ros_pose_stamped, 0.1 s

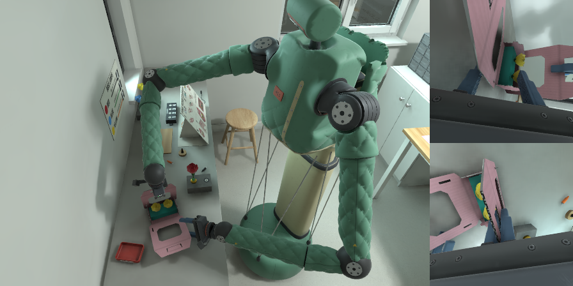R 710 -155 161, -4 -29 -96, -16 -94 29, 2. L 666 5 54, 60 -73 -33, -8 -46 88, 60. Base. Camera 883 675 1244, -36 -62 -69, -86 51 -1
right_pose: {position: {x: 0.7096, y: -0.1551, z: 0.1611}, orientation: {x: 0.985, y: -0.084, z: -0.010, w: 0.148}}
right_gripper: {position: 0.0016}
left_pose: {position: {x: 0.6659, y: 0.0050, z: 0.0536}, orientation: {x: 0.805, y: 0.133, z: 0.289, w: 0.500}}
left_gripper: {position: 0.0597}
base: {forward: 0.0000, left: 0.0000, turn_left: 0.000}

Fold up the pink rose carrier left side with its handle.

right_pose: {position: {x: 0.7094, y: -0.1555, z: 0.1578}, orientation: {x: 0.986, y: -0.080, z: -0.010, w: 0.148}}
right_gripper: {position: 0.0355}
left_pose: {position: {x: 0.6659, y: 0.0063, z: 0.0528}, orientation: {x: 0.806, y: 0.130, z: 0.286, w: 0.502}}
left_gripper: {position: 0.0197}
